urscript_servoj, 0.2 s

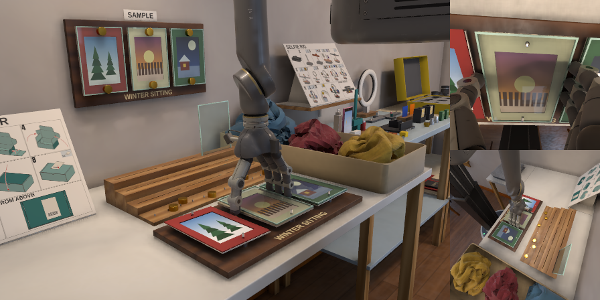R joints 21 64 1 120 29 -5 58, 404 -133 51, -2 -1 -100, -27 -96 1, 138, tips 0 -81 176, 30 80 178, 0 80 178, -30 80 179. Torso joints 984. Camera 16 666 401, 50 -83 -25, -86 -51 -3
servoj([0.3751, 1.1215, 0.0172, 2.1005, 0.5051, -0.0801, 1.0144])
rq_move(24)
set_thumb([0.000, -0.081, 0.176])
set_index([0.030, 0.080, 0.178])
set_middle([0.000, 0.080, 0.178])
set_ring([-0.030, 0.080, 0.179])
set_torso([0.984])

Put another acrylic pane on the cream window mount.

servoj([0.3726, 1.1164, 0.0153, 2.1031, 0.5052, -0.0762, 1.0138])
rq_move(13)
set_thumb([0.000, -0.085, 0.176])
set_index([0.030, 0.084, 0.178])
set_middle([0.000, 0.084, 0.178])
set_ring([-0.030, 0.084, 0.179])
